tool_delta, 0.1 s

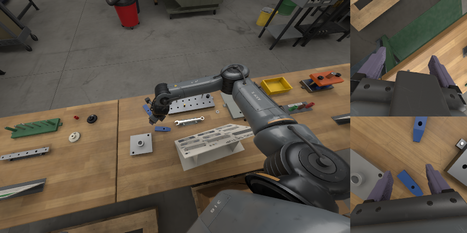R -126 670 328, -28 94 19, 56 0 83, 70. L -458 658 -261, -34 94 5, -81 -32 50, 94. Base. Head -41 63. Camera 778, 0 89 45, 100 0 0

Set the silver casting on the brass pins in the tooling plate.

R493443501503500491500 L500500500 E501500
